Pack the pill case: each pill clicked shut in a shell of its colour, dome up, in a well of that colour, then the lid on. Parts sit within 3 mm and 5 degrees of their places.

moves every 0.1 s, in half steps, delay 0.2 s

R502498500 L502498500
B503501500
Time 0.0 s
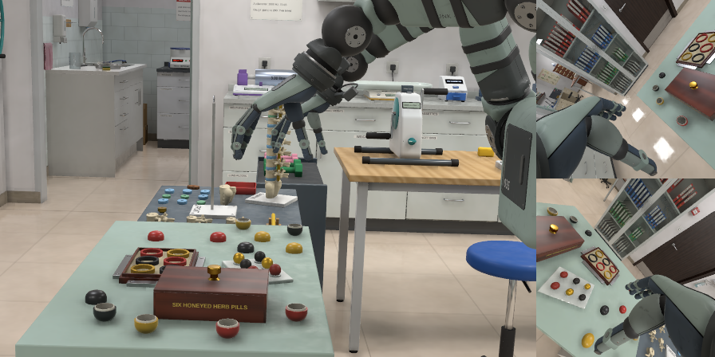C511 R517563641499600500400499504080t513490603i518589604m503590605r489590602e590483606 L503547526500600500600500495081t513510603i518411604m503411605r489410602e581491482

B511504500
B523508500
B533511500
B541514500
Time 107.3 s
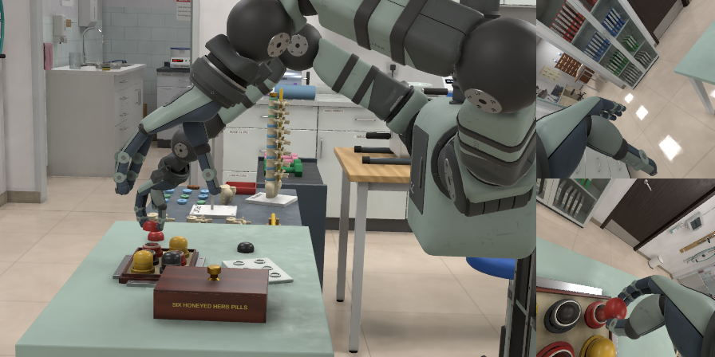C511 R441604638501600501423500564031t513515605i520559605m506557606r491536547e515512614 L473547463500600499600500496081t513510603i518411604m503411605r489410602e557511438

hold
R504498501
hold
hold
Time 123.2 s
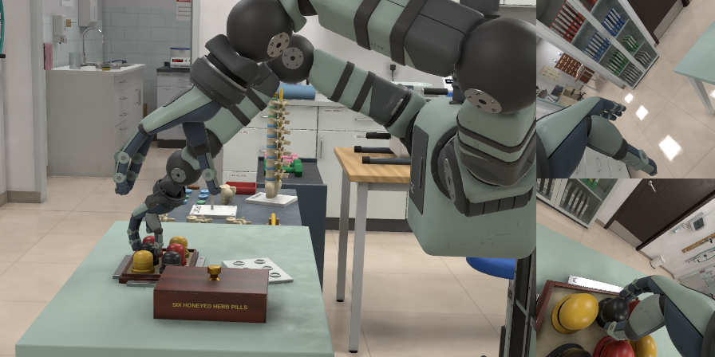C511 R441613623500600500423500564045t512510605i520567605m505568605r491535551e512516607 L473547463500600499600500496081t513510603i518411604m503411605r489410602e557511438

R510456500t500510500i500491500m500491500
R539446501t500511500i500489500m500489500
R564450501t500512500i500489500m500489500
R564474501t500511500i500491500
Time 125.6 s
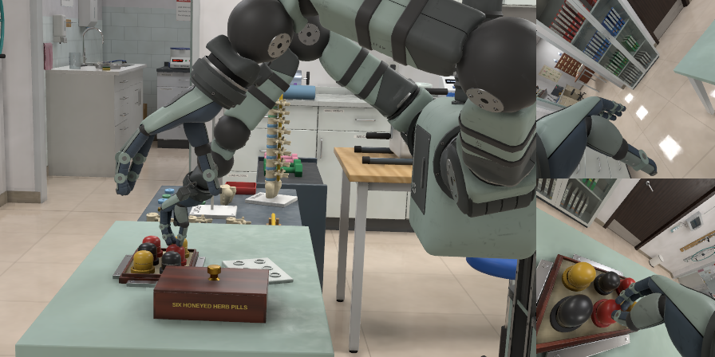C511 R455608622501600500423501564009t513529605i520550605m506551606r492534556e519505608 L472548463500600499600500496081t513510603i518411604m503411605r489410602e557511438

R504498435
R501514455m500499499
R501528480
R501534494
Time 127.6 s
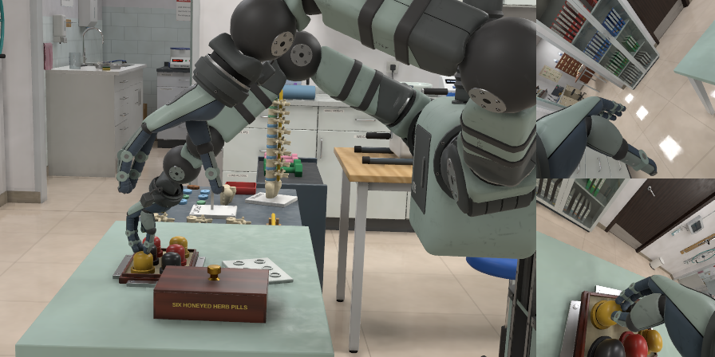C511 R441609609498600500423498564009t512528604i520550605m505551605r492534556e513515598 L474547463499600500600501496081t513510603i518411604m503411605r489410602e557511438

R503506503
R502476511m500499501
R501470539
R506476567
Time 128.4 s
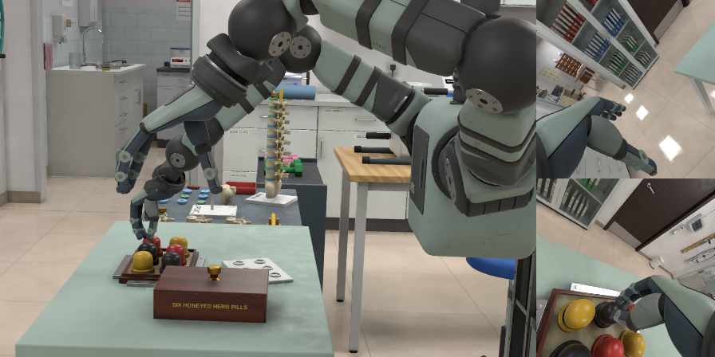C511 R441607622500600500423500564009t513529604i520550605m505550606r492534556e514512606 L473547463499600499600501496081t513510603i518411604m503411605r489410602e557511438

R506534499
R509542498t500502500
R506542499m500501500
R506536499t501504499i500497499m500497499
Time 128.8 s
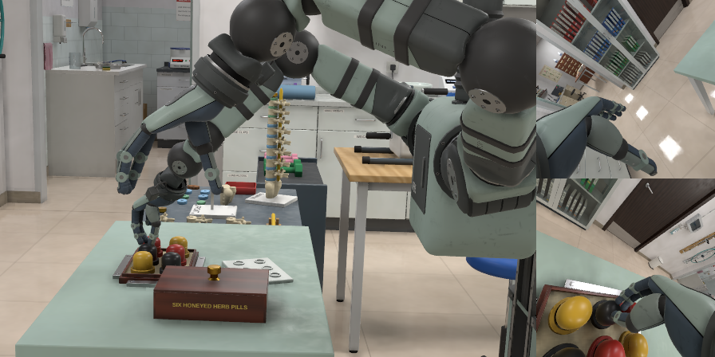C511 R441609623498600501423498564009t512528604i520550605m505550605r492534556e512515607 L474547462499600500600501496081t513510603i518411604m503411605r489410602e557511438

R503506503t501511497i499494498m500494498r500500498
R500476510t502513495i499493497m500492497
R501470537t501508497i499495498m500495498r500500497
R505476563t499493503i501505502m500504502r500500501
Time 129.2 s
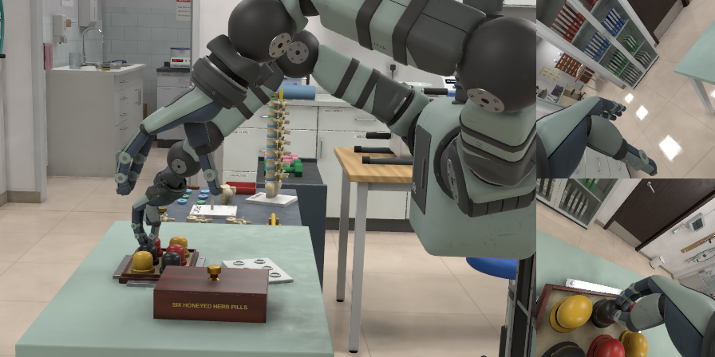C511 R440608624501600500423501564000t513536602i519546604m505546603r492534554e513513607 L472548463500600499600500496081t513510603i518411604m503411605r489410602e557511438

R508498562
R505516547
R503530523i500501500
R502534507
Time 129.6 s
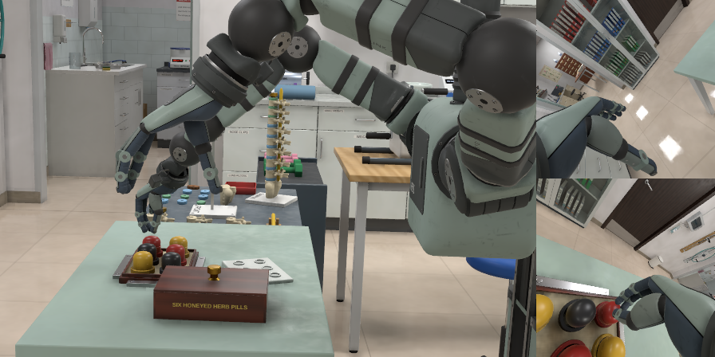C511 R441607635500600500423500564007t512530605i520550606m505549605r492534555e514513614 L473547463499600499600501496081t513510603i518411604m503411605r489410602e557511438

R505534497
R509544498m500502501
R509542498t501502499
R507534498t502504499
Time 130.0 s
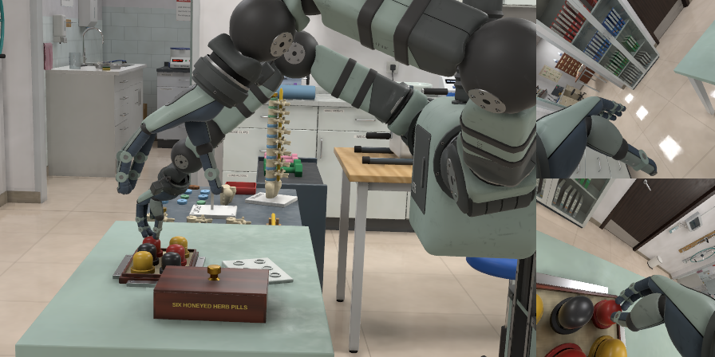C511 R441609636498600501423498564012t511525605i520550605m505549603r492534555e513515615 L474547463499600500600501496081t513510603i518411604m503411605r489410602e557511438

R497504505500500500500t502505499m500502503
R497504503500500500500
Rt502506499
Rt503508498
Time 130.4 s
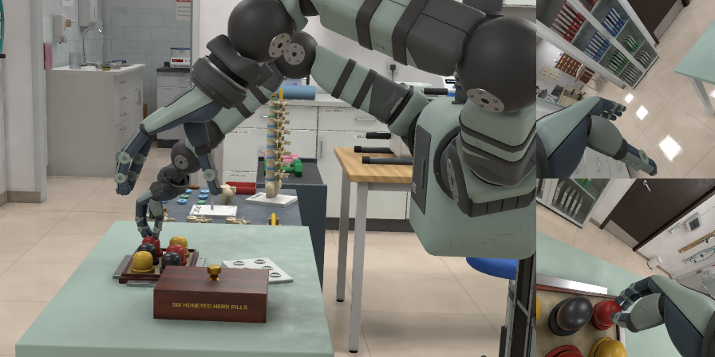C511 R440609637498600501423498564013t511524605i520550605m505550605r492534555e513515615 L473547463500600499600500496081t513510603i518411604m503411605r489410602e557511438

Rt503508498m501501501
Rt503508498
Rt503508498
R502504500t502505499i500499500m500497500
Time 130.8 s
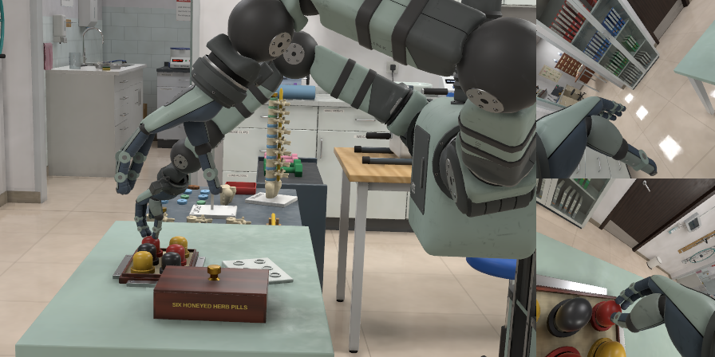C511 R440609637498600501423497564012t512526605i520550605m506552606r492534555e513515615 L473547463499600499600500496081t513510603i518411604m503411605r489410602e557511438

R502488500497500497500t502511497i499497499m499495498
R510470500t501510497r500500499
R541464500499500498500t500507498i499497499m499496498r500500498
R570470499t500504499m500497499
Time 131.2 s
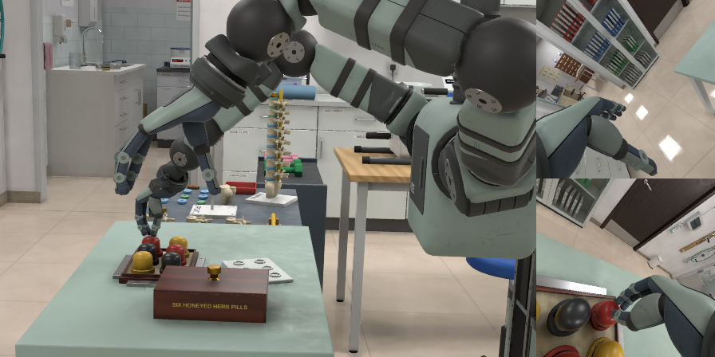C511 R440606637499600500423500564001t514534603i519548604m505548605r492534555e515512615 L472547463500600499600500496081t513510603i518411604m503411605r489410602e557511438

R570488499t499495502i501502501m500501501r500500501
R553506501t501507497i500496499m500495498r500500501
R528510503t499495502i501502501m500502501r500500502
R508506502i500501501
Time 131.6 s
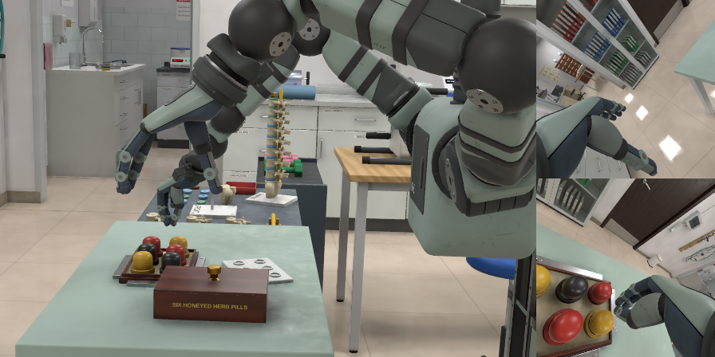C511 R454603636500600500423500564000t513535603i520547605m505546604r492534555e521503617 L473547463499600500600501496081t513510603i518411604m503411605r489410602e557511438

R502502500
hold
hold
hold
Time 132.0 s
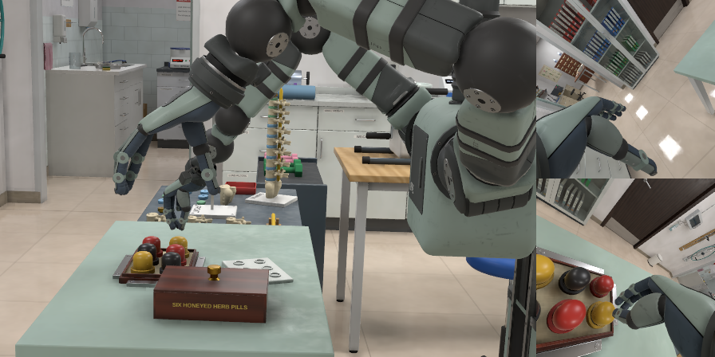C511 R455604637500600500423500564004t512531604i520548606m505548605r492534556e521503617 L473547463500600499600500496081t513510603i518411604m503411605r489410602e557511438

hold
hold
R501512502t500497500i500502500m500502500
R501524502
R502530500
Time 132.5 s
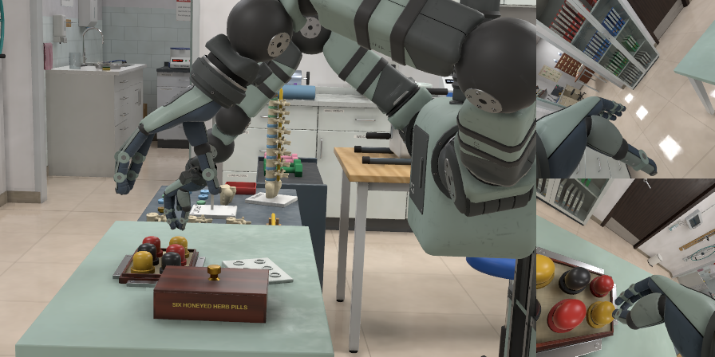C511 R455604637500600500423500564004t512531604i520548606m505548605r492534556e520504617 L473547463500600499600500496081t513510603i518411604m503411605r489410602e557511438

R502530499
R504530499
R509536498t501501500m501503502
R506536499
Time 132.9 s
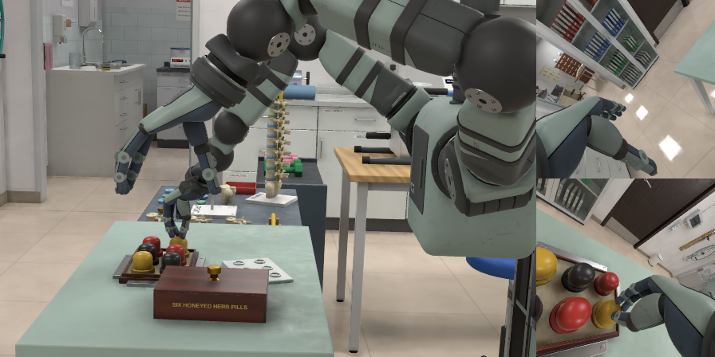C511 R455609637499600501423499564009t512527604i520550606m505548604r492534556e518507617 L473547463499600499600501496081t513510603i518411604m503411605r489410602e557511438

R506530499m501503503
R504504501
R501478502
R501464502m500503502
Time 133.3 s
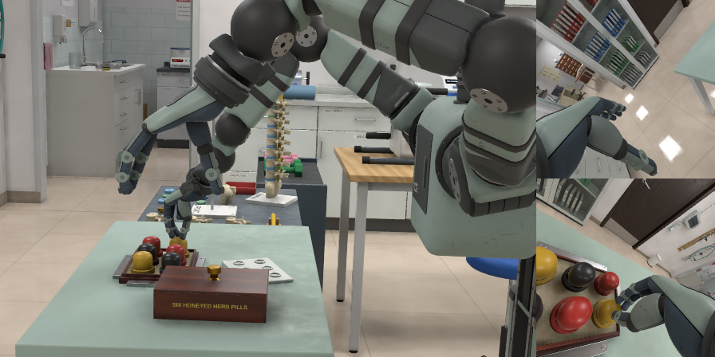C511 R455609637499600501423499564009t512529604i520551606m505549604r492534556e518507617 L473547463499600499600501496081t513510603i518411604m503411605r489410602e557511438

R504464499m499500500
R506478499m500499499
R504492501
Rm500499499
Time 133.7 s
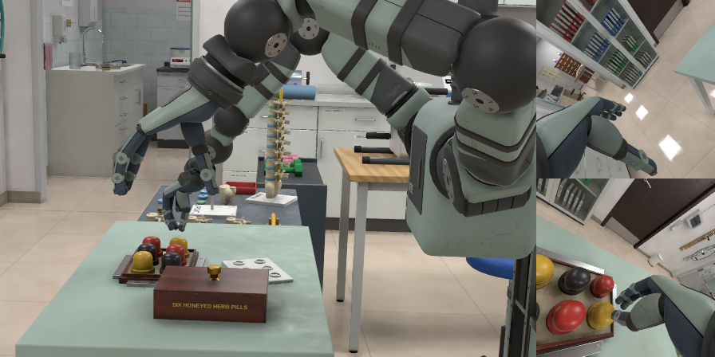C511 R455603636500600500423500564010t513529604i520550606m505552606r492534556e521503617 L473547463500600499600500496081t513510603i518411604m503411605r489410602e557511438

hold
hold
hold
hold
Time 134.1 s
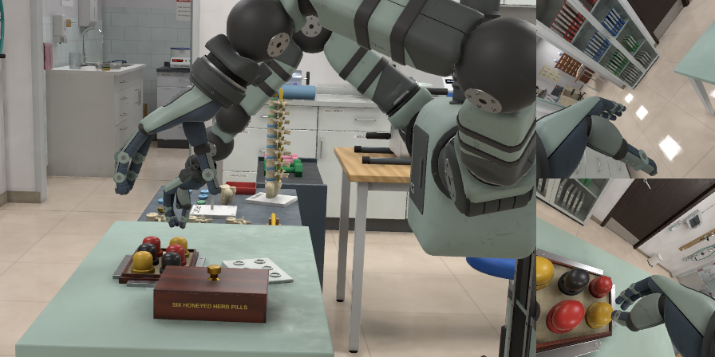C511 R455603637500600500423500564009t513528604i520550606m505550605r492534556e521502617 L473547463500600499600500496081t513510603i518411604m503411605r489410602e557511438

hold
R490490489t500496500i500503500m500503500
R475482475t500493500i500507500m500507500
R455484456t500490500i500510500m500510500
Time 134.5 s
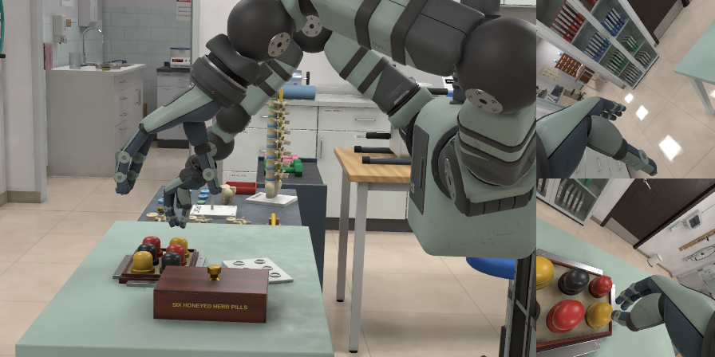C511 R455603636500600500423500564009t513528604i520550606m505550605r492534556e521502616 L473547463500600499600500496081t513510603i518411604m503411605r489410602e557511438

R443492445t500489500i500511500m500511500
R450504451t500488500i500511500m500512500
R467512467t500488500i500511500m500512500
R485510484t500491500i500509500
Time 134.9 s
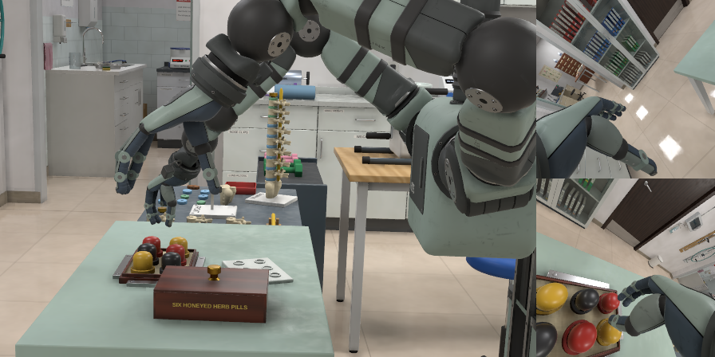C511 R444600626500600500423500564031t513518605i520561606m505561605r492534556e517507608 L473547463500600499600500496081t513510603i518411604m503411605r489410602e557511438

R497502497
hold
hold
hold
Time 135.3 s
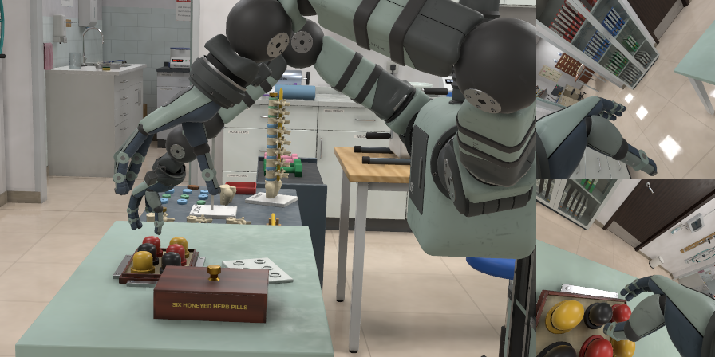C511 R441602623500600500423500564051t512508605i520571606m505571605r492534556e516509607 L473547463500600499600500496081t513510603i518411604m503411605r489410602e557511438

hold
hold
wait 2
R501524502t500504500i500498500m500497500
R500548502t500506500i500496500m500495500
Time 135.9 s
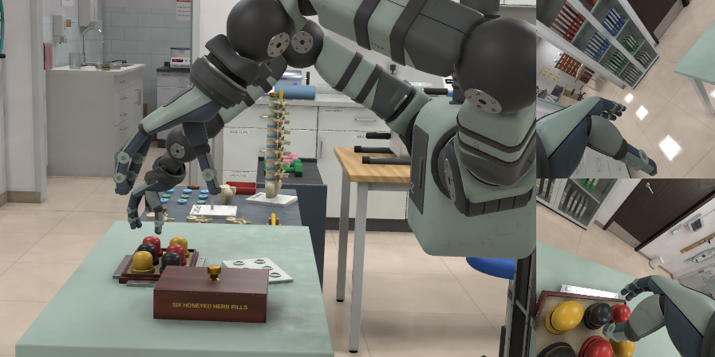C511 R441602623500600500423500564052t512507605i520572606m505571605r492534556e516509607 L473547463500600499600500496081t513510603i518411604m503411605r489410602e557511438

R500548502
R501536502t500505500i500496500m500495500
R503520503t500504500i500495500m500495500
R503510503t500504500i500495500m500495500
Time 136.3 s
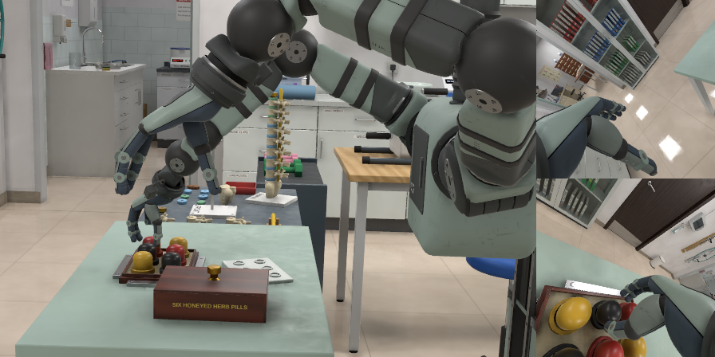C511 R440611623500600500423500564043t513512605i520568606m505567605r492534556e512515607 L473547463500600499600500496081t513510603i518411604m503411605r489410602e557511438

Rt500504500i500495500m500495500
Rt500499500i500494500m500495500
Ri500494500m500495500
Ri500494500m500501500
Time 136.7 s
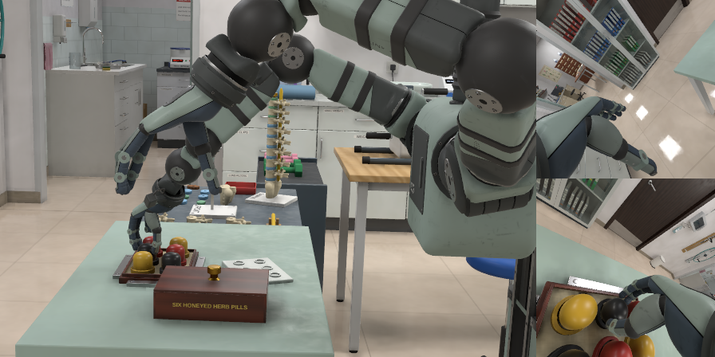C511 R440613623500600500423500564034t513515605i520563606m505561605r492534556e512516607 L473547463500600499600500496081t513510603i518411604m503411605r489410602e557511438

R504500499i500493500m500502500
R507498496t500504499i500498499m500498499
Rt501509499i500497499m500495499r500500499
Rr500500497
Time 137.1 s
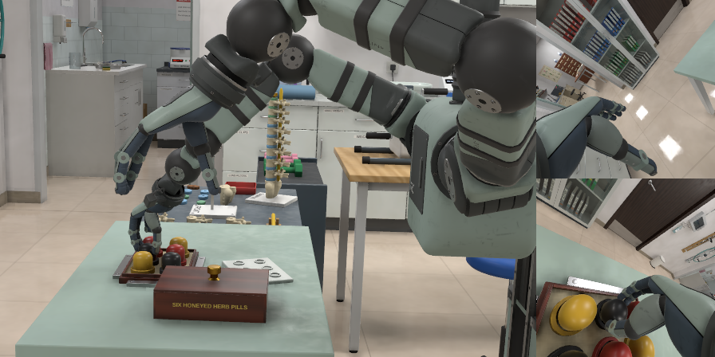C511 R440613623500600500423500564034t512512605i520557606m505561605r492534556e512516607 L473547463500600499600500496081t513510603i518411604m503411605r489410602e557511438

Rt501506500i499496499m500497500
Rt501507499i499495499m500497499
Rt500506499i499496499m500497499r500500499
Rt500502500i500499500m500499500r500500501
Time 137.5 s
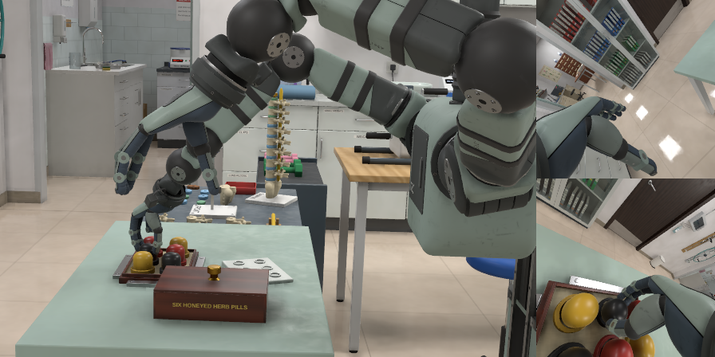C511 R441613622500600500423500564032t513514605i520558606m505559605r492534553e512516607 L473547463500600499600500496081t513510603i518411604m503411605r489410602e557511438

R504502501t500499500i500501500m500501500
hold
R501502502t500499500i500501500m500501500
R501502502t500499500i500501500m500501500
Rt500497500i500503500m500503500
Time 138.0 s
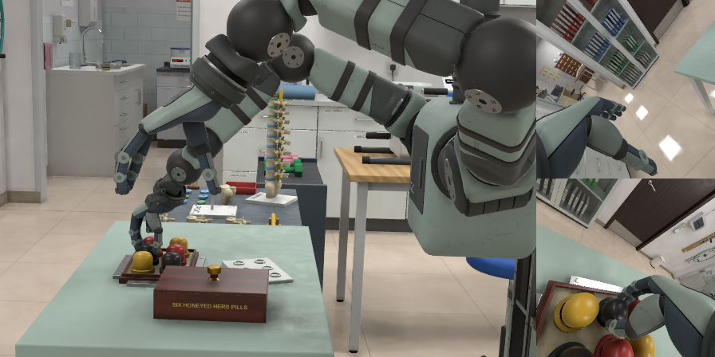C511 R441613622500600500423500564034t513513605i520560606m505560605r492534554e512516607 L473547463500600499600500496081t513510603i518411604m503411605r489410602e557511438

Rt500496500i500505500m500505500
R502496500t500497500
R502480500t500499500i500505500m500503500r500500501
R504460499t500502500m500502500
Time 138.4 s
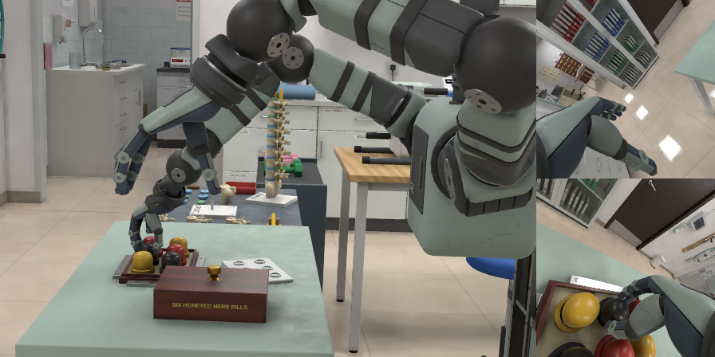C511 R441613622500600500423500564041t512510605i520563606m505564605r492534554e512516607 L473547463500600499600500496081t513510603i518411604m503411605r489410602e557511438

R514440487r500500501
R526428469r500500501
R541436448
R553452433
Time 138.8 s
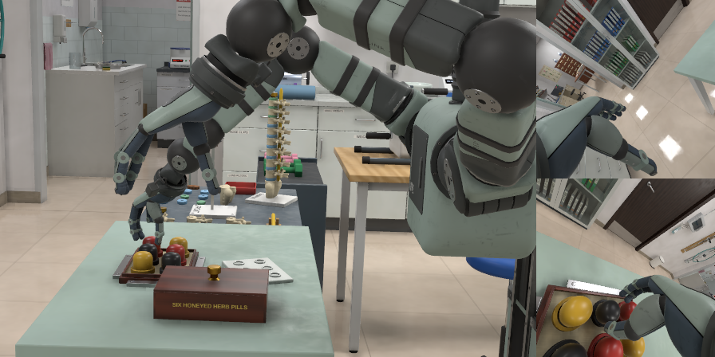C511 R443603620500600500423500564043t513511605i520567606m505567605r492534555e517507605 L473547463500600499600500496081t513510603i518411604m503411605r489410602e557511438

R555468425i500499500
R558478424
R558486424
R560492422500500500500
